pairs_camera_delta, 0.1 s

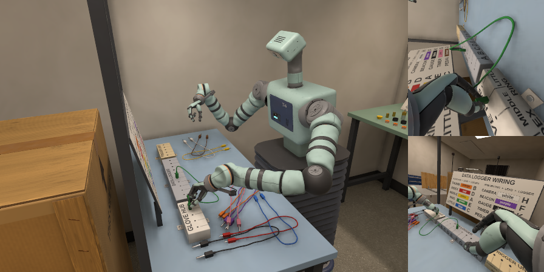R -38 -84 1390, 23 94 -25, -84 6 -54, 14, tips 13 21 104, 13 58 105, 5 37 63. L -51 261 1030, -51 86 2, 52 32 -79, 0, tips 11 -31 104, 14 -48 105, 6 -38 53. Base. Camera 1535, -5 -91 -40

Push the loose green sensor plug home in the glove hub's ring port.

R: position x=+1 y=+0 z=+0 rotation rx=+0.0 ry=+0.0 rz=+0.1 grip=+1 thumb thumb_x=+0 thumb_y=+0 thumb_z=+0 index index_x=+0 index_y=+0 index_z=+0 middle middle_x=+0 middle_y=+1 middle_z=+0 | L: position x=+0 y=-3 z=-1 rotation rx=-0.4 ry=-0.1 rz=+0.2 grip=+1 thumb thumb_x=+6 thumb_y=-30 thumb_z=-16 index index_x=+5 index_y=+29 index_z=-17 middle middle_x=+0 middle_y=+0 middle_z=+0 | base forward=+0 left=+0 turn_left=+0.0
